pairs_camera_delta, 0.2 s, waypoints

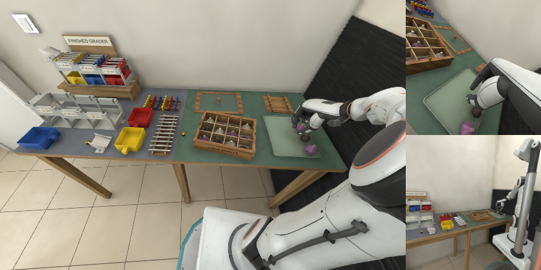R 435 -32 683, -3 57 82, -26 -80 54, 4, tips 21 48 176, 22 85 178, 9 62 105, -14 58 93, -30 56 85. Base. Camera 614, 0 -64 -77

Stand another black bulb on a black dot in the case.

position x=+61 y=-3 z=+3 rotation rx=+0.0 ry=+2.0 rz=+1.6 grip=+1 thumb thumb_x=+0 thumb_y=+0 thumb_z=+0 index index_x=+0 index_y=+0 index_z=+0 middle middle_x=+0 middle_y=+0 middle_z=+0 ring ring_x=+0 ring_y=+0 ring_z=-1 little little_x=+0 little_y=+0 little_z=+0 | base forward=+0 left=+0 turn_left=+0.0
